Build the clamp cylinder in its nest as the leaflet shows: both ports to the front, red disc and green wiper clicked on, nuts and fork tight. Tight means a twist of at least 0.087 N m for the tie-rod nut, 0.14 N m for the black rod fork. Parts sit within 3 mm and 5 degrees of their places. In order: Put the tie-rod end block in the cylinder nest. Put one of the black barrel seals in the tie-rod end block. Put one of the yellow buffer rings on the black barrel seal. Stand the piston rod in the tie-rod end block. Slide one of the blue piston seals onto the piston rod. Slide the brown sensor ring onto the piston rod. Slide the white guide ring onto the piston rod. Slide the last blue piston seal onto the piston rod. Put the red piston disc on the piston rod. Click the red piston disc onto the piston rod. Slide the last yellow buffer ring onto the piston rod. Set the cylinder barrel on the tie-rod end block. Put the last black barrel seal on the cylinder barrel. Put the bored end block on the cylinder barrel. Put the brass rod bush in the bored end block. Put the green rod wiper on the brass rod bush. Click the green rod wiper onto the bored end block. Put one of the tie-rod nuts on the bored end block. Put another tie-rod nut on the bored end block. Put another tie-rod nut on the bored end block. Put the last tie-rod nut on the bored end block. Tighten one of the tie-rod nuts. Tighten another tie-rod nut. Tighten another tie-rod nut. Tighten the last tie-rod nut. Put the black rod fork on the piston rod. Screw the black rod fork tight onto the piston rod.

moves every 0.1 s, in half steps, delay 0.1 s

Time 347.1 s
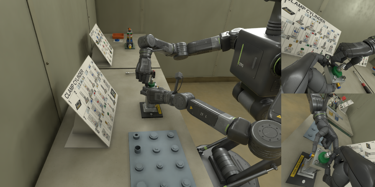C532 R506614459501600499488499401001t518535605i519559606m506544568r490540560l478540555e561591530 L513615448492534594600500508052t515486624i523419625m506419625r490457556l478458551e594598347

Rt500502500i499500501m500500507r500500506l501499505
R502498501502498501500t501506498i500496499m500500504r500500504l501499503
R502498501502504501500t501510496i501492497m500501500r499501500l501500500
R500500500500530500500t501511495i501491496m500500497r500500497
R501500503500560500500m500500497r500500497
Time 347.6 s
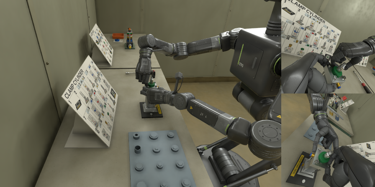C532 R506614459500600500488500401000t518537605i519558606m506544571r490540564l479539558e561591530 L513615448492534594600500508052t516486624i523419625m506419625r490457556l478458551e594598347

R503498503500588500500m500500497r500500497l500500498
R503498503502604501500t501511495m500500497l500500498
R504500502500614500500m500500497r500500497l500500498
R504498502500612500500t501508496i501494497
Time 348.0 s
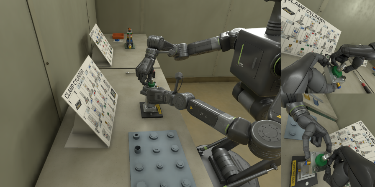C532 R506614459500600501438501421000t517538605i519557606m506544567r490540560l479540555e564595535 L513615448492534594600500508052t516486624i523419625m506419625r490457556l478458551e594598347

R502498501499574502500t501502499i501498499m500500501r500500501l500500501
R500498500500524500500t501499500i500501500
R500500500501462498500t501499500
R500500500501414498500t500499500i499501500
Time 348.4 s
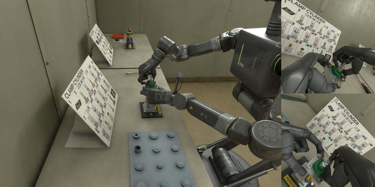C532 R506614459500600500407500462000t517536606i519557606m506544567r490540560l479540554e564596533 L513615448492534594600500508052t516486624i523419625m506419625r490457556l478458551e594598347

R499500502500390500500t500499500
R500498500497388501500
R501498498497398501500
R502498496498416499500t501501500i500501501m500500507r500500506l500499505
